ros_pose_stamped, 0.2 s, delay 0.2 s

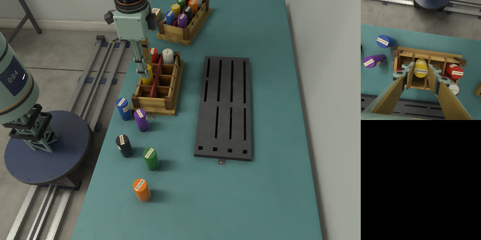R 711 -16 109, 0 0 -100, -1 100 0, 37. Camera 968 -684 775, -13 56 -82, 99 14 -5
pose: {position: {x: 0.7107, y: -0.0158, z: 0.1090}, orientation: {x: 0.006, y: -1.000, z: -0.002, w: 0.002}}
gripper: {position: 0.0375}

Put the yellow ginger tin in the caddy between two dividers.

pose: {position: {x: 0.7110, y: -0.0158, z: 0.0847}, orientation: {x: 0.006, y: -1.000, z: -0.002, w: -0.001}}
gripper: {position: 0.0321}
